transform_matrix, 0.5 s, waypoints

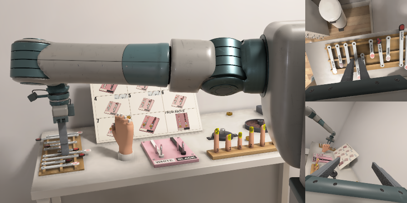R 546 -79 343, 35 94 -7, 87 -29 40, 128. L 372 743 30, -1 -1 -100, 95 33 -1, 18. Camera -738 311 498, 96 11 -26, 10 -99 -4
right matrix: -0.350 0.870 0.347 0.546 0.200 -0.292 0.935 -0.079 0.915 0.397 -0.072 0.343; gripper: 0.128
left matrix: -0.327 0.945 -0.006 0.372 0.945 0.327 -0.006 0.743 -0.004 -0.008 -1.000 0.030; gripper: 0.018

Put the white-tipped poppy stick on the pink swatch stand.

right matrix: -0.351 0.870 0.347 0.546 0.199 -0.293 0.935 -0.079 0.915 0.397 -0.071 0.343
left matrix: -0.327 0.945 -0.005 0.372 0.945 0.327 -0.006 0.743 -0.004 -0.007 -1.000 0.027; gripper: 0.000
